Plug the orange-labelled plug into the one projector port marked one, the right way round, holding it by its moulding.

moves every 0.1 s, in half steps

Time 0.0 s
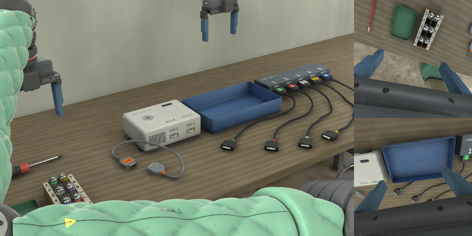C527 R532606598500600500579500561110e657568588 L423606453500600500579500561110e449582333

R504498499500500500460 L504496499
R493502487500496500460
R476508469500490502460
R458514449502480501475
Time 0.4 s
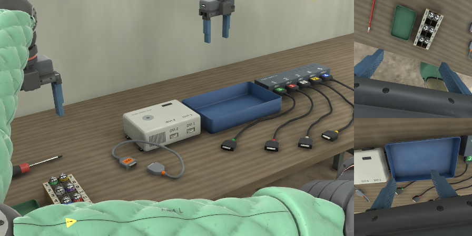C527 R529607595500600500577500563068e655568588 L423606453500600500579500561110e449582333

R448518435502472501500e439506497
R439524425500466502500e431506495
R439526423500462502500e429512496
R439526425501456504500e427518496
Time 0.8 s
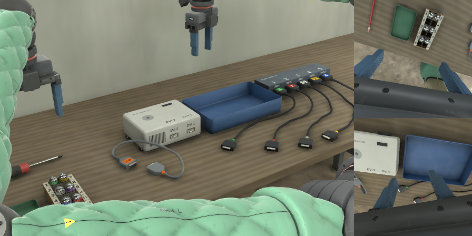C527 R516612580499600501560500580062e644569587 L423606453500600500579500561110e449582333

R440524427501452504500e428520494
R445524431501452504500e430522493
R446524433501450506500e430526493
R449522437501448506500e434524492
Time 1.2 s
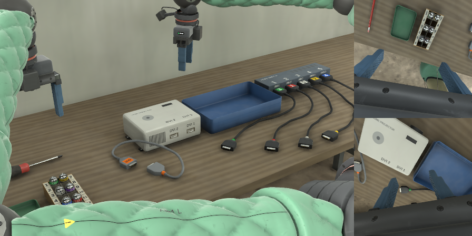C527 R503618565496600501528500596062e631572586 L423606453500600500579500561110e449582334

R451524438501446504500
R454522442501446504500
R454524442500442506500
R457524445498442507500e442536492
